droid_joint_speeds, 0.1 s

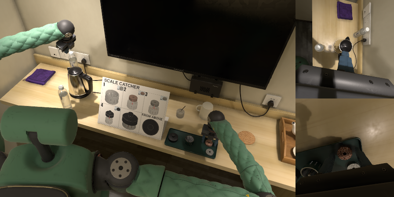R joints 106 106 -116 118 -99 83 -147, 455 -696 22, -1 -1 -100, -34 -94 1, 60. L joints 111 36 -92 101 82 -102 123, 814 148 399, 36 28 -89, 85 -50 18, 0. Torso joints 552. Base. Camera -382 -350 1205, 71 1 -70, 2 -100 0

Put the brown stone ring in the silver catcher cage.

[0.00, 0.00, 0.00, 0.00, 0.00, 0.00, 0.00, 0.67, 0.00, 0.00, 0.00, 0.00, 0.00, 0.00, 0.00, 1.00, 0.000, 0.000, 0.000, 0.00]
